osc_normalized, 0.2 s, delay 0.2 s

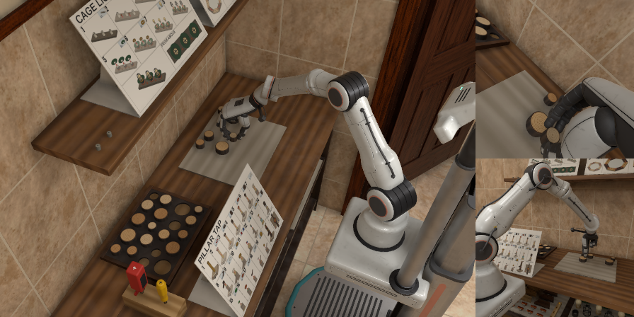R 721 -233 94, 4 1 -100, 97 26 4, 24, tips 21 42 177, 34 86 179, 9 89 178, -14 58 84, -30 58 76. Base. Camera 87 1050 1523, 29 -61 -74, -90 -44 1

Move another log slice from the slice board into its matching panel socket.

[0.027, 0.309, 0.005, -0.003, -0.005, 0.158, 0.87, 0.006, -0.004, 0.000, 0.000, 0.000, 0.000, 0.000, 0.000, 0.000, 0.003, 0.008, -0.002, -0.002, 0.004, -0.006, 0.000, 0.000, 0.000]
